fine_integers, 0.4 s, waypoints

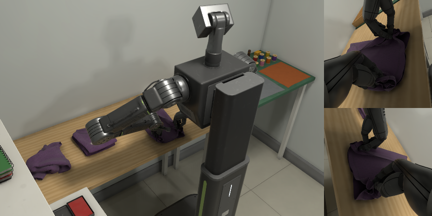R 250 -29 37, 0 0 -100, 80 60 0, 0, tips 12 43 100, 18 48 105, 3 48 105, -11 42 103, -23 43 92. L 267 90 23, 0 0 -100, -65 76 0, 0, tips 11 -55 94, 17 -36 102, 3 -37 102, -11 -39 102, -24 -40 91. Base. Camera -800 892 1181, 64 -49 -59, -59 -81 3
24953,-2852,3703,13981,28116,-7,0,1158,4303,10033,1794,4829,10545,276,4795,10508,-1090,4201,10262,-2277,4326,9207,26659,9019,2348,10861,-29440,-18,0,1102,-5533,9403,1735,-3604,10238,289,-3717,10151,-1082,-3857,10206,-2352,-3960,9141,0,0,0

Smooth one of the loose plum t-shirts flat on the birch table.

24301,-5354,3031,12148,28997,33,0,1823,7061,8008,1667,2543,9401,407,3564,9887,-1090,4193,10262,-2267,4324,9208,26638,8978,1680,10857,-29439,-18,0,1728,-6861,8367,1581,-2117,9377,406,-3339,9878,-1080,-3847,10204,-2343,-3956,9141,5,-10,-2
